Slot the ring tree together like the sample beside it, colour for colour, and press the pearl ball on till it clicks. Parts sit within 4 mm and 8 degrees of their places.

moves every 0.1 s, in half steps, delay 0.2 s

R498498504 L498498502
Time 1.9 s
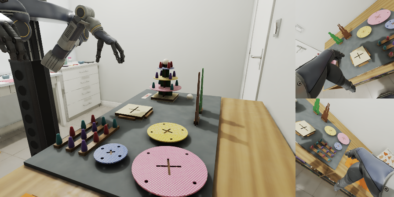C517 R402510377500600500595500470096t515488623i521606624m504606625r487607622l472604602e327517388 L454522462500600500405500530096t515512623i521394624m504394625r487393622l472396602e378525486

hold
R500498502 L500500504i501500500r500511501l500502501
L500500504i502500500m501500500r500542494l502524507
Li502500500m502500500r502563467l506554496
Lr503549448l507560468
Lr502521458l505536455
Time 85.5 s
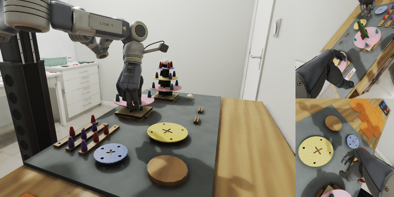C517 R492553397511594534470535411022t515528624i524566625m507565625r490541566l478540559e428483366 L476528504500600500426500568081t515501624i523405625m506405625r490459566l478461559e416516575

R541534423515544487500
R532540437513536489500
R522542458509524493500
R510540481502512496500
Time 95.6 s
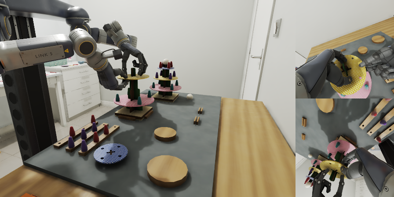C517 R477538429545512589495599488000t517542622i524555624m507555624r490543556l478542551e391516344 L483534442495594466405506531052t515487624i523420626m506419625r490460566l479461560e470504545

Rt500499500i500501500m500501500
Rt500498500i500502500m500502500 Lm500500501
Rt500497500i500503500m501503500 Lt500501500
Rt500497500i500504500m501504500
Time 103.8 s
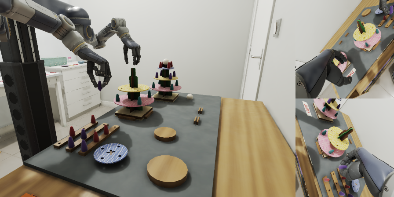C517 R453539423505598482597500524011t515533624i524559626m506558626r490540564l479539558e409469350 L476528504500600500426500568052t515487625i523420626m506419626r490460566l479461560e412500580

R557478577500472500500e552504549
R566492572500472500500e548512544
R570502566502474500500e546522546
R563516556502478498500e540528542
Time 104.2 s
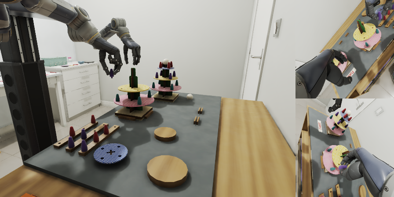C517 R463531441508598484590500544011t515533624i524559626m506558626r490540564l479539558e420467361 L476528504500600500426500568052t515487625i523420626m506419626r490460566l479461560e412500580

R550528545500482498500e533530535
R530536525500490498500e522530522
R511538509502496498500e511526509
R500524500e504518500
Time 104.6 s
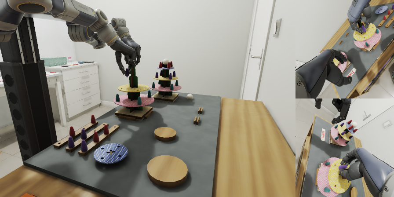C517 R477534454510598485581501559011t515533624i524559626m506558626r490540564l479539558e429472370 L476528504500600500426500568052t515487625i523420626m506419626r490460566l479461560e411500580

Re500506498
R496500498500500500500
hold
hold
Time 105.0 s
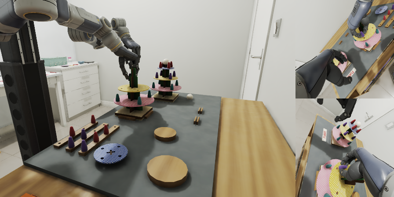C517 R479539455511598486580500561011t515533624i524559626m506558626r490540564l479539558e430476371 L476528504500600500426500568052t515487625i523420626m506419626r490460566l479461560e411500580

hold
hold
R496498498
R496498496
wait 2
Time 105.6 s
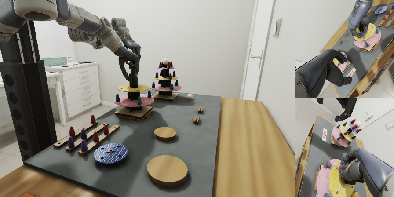C517 R479539455511598486579500561011t515533624i524559626m506558626r490540564l479539558e430475371 L476528504500600500426500568052t515487625i523420626m506419626r490460566l479461560e411500580

hold
R496506502
R496512502
R496514502
R498512500
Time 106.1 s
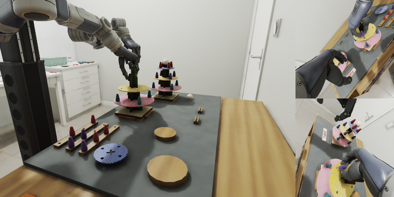C517 R479540455511598486580500561011t515533624i524559626m506558626r490540564l479539558e430476371 L476528504500600500426500568052t515487625i523420626m506419626r490460566l479461560e411500580

R498512500
R498512500
hold
hold
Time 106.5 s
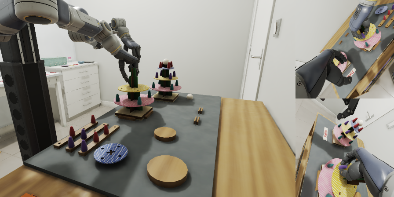C517 R479543455511598486580500561011t515533624i524559626m506558626r490540564l479539558e431478371 L476528504500600500426500568052t515487625i523420626m506419626r490460566l479461560e411500580

hold
Rt500501500i500499500
Rt499500500i500499500
Rt500498500i500502500m500502500
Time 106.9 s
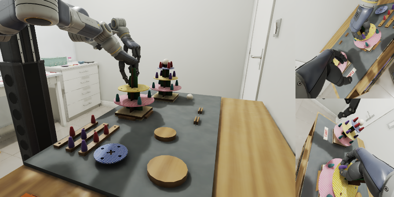C517 R479544455511598486580500561011t515533624i524559626m506558626r490540564l479539558e431478372 L476528504500600500426500568052t515487625i523420626m506419626r490460566l479461560e411500580

Rt500497500i500503500m500503500
Rt500496500i500505500m500505500
Ri500505500m500506500r500500501l500500501
hold
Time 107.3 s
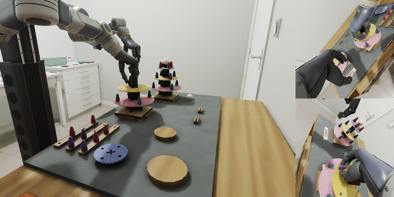C517 R479544455511598486580500561016t515530625i524562626m506560626r490540564l479539558e431478372 L476528504500600500426500568052t515487625i523420626m506419626r490460566l479461560e411500580

Rr500500501l500500501
Rt501500500r500500501
hold
R496488500
R496466500l501500501
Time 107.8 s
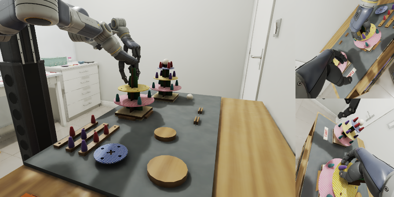C517 R479544455511598486580500561023t515528625i524566626m506566626r490540565l478539559e431478372 L476528504500600500426500568052t515487625i523420626m506419626r490460566l479461560e411500580

R494450495e492470497
R487448487500504500500e487466491
R470456471500508500500e476470474
R450468449500512500500e463474459
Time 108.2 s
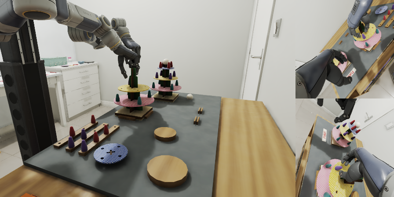C517 R478536455511598486580500560023t515528625i524566626m506566626r490540566l479539560e430475371 L476528504500600500426500568052t515487625i523420626m506419626r490460566l479461560e411500580

R436480434500516500500e451474445
R428490425500520500500e444478447
R428500423500520500500e439486444
R433508420500522500500e434494446
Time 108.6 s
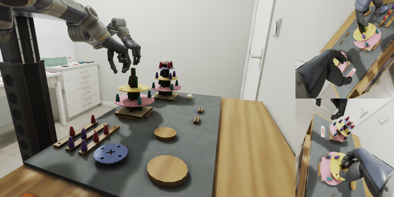C517 R467530443509598485585500552023t515528625i524566626m506566626r490540566l479539560e422469363 L476528504500600500426500568052t515487625i523420626m506419626r490460566l479461560e411500580

R441516417500522500500e428498448
R449524413500522502500e424510447
R460530412500522502500e425544445
R468536411498524500500e422554447
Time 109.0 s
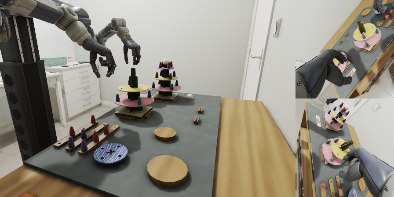C517 R454533426507598484593499537023t515528625i524566626m506566626r490540566l479539560e408467350 L476528504500600500426500568052t515487625i523420626m506419626r490460566l479461560e411500580

R478544408498524500500e417542459
R486548410500522502500e416530469
R490552413500520500500e422528479
R491554415498520500500
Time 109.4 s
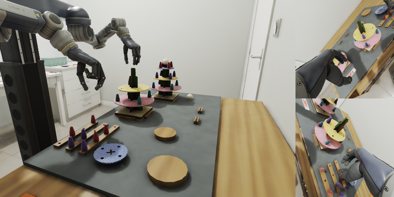C517 R448542406504598483598500520023t515528625i524566626m506566626r490540566l479539560e390476339 L476528504500600500426500568052t515487625i523420626m506419626r490460566l479461560e411500580

R493558419500520500500
R495564425500518500500
R495562443498512500500
R497552470498508500500e484536499
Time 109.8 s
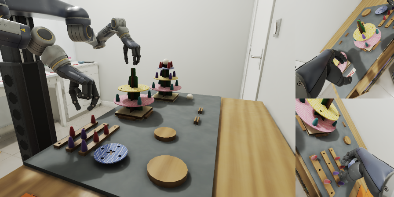C517 R447554387501599483600500505023t515528625i524566626m506566626r490540566l479539560e373483335 L476528504500600500426500568052t515487625i523420626m506419626r490460566l479461560e411500580

R499536490e500524500
hold
hold
hold
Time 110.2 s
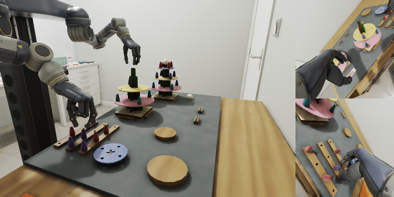C517 R446564381500598482600500500023t515528625i524566626m506566626r490540566l479539560e368491335 L476528504500600500426500568052t515487625i523420626m506419626r490460566l479461560e412500580

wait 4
R500500502
hold
hold
hold
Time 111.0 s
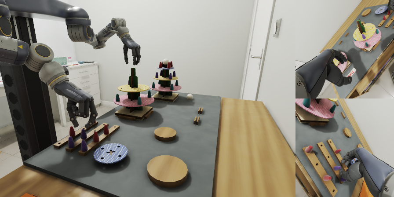C517 R446564382500598482600500500023t515528625i524566626m506566626r490540566l479539560e369491335 L476528504500600500426500568052t515487625i523420626m506419626r490460566l479461560e412500580

R498510500502502500500
R498524500
R498530500
R498530500t500505500i500495500m500495500
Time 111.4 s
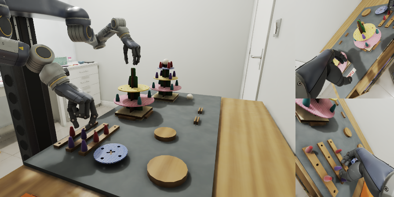C517 R447566382500598483600500499023t515528625i524566626m506566626r490540566l479539560e369492335 L476528504500600500426500568052t515487625i523420626m506419626r490460566l479461560e412500580

R498526500i500494500m500494500
R498518500t500505500i500493500m500494500
R498508500t500505500i500493500m500494500
Rt499500500i500497500m500494500
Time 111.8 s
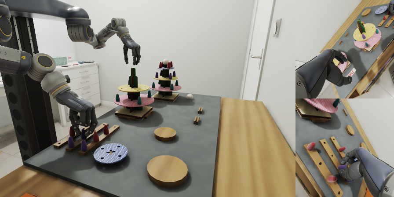C517 R447572382500598483600500499014t515532625i524561626m506561626r490540566l479539560e369497335 L476528504500600500426500568052t515487625i523420626m506419626r490460566l479461560e412500580

Rt500501499i500497499m500499499
Rt500504499i499497499m500499499r500500499l500500499
Rr500500498l500500498
Rt501504499
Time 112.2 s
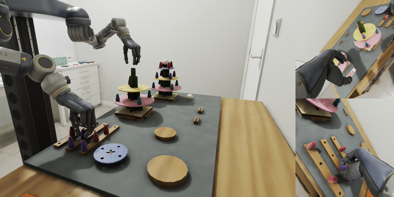C517 R447573382500598483600500499011t515532625i524558626m506558626r490540566l479539560e368498335 L476528504500600500426500568052t515487625i523420626m506419626r490460566l479461560e412500580

R498498500m500499499
R498484500
R500464502500502498500e502472496
R507440511500506498500e520462498
R516424522500510500500e542460500
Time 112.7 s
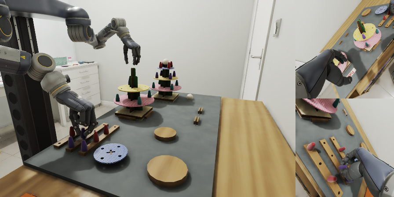C517 R447570382500599483600500499010t515533624i524558626m506558625r490540564l479539558e368497335 L476528504500600500426500568052t515487625i523420626m506419626r490460566l479461560e412500580

R527418537500514500500e572464506 L498500502
R538420552500516500500
R545424560500516500500
R549430563500516500500e613474536
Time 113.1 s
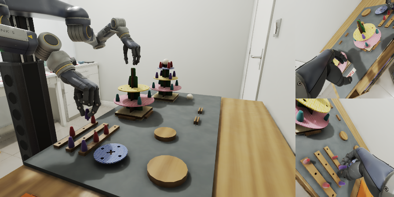C517 R451554387499599483600499491010t515533624i524558626m506558625r490540564l479539558e377489335 L476528504500600500426500568052t515487625i523420626m506419626r490460566l479461560e411500580

R548436567500518500500e616470550
R550440569500520500500e611470560
R552442573500520500500e604472569
R554444573498518500500e595470579
